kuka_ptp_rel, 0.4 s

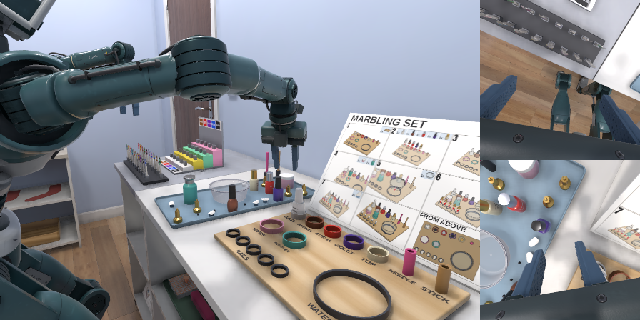R joints 107 54 -114 77 -76 66 -6, 582 -364 132, 27 13 -96, 42 -91 0, 40. L joints 123 53 -101 112 -66 98 -122, 393 224 262, 0 0 -100, 0 -100 0, 110. Torso joints 340. Base. Camera -37 -863 335, 65 72 -23, 74 -67 -1

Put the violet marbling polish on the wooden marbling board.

R: PTP_REL {A1 -3.23, A2 -7.17, A3 0.05, A4 -2.60, A5 -1.67, A6 -3.08, A7 8.66}
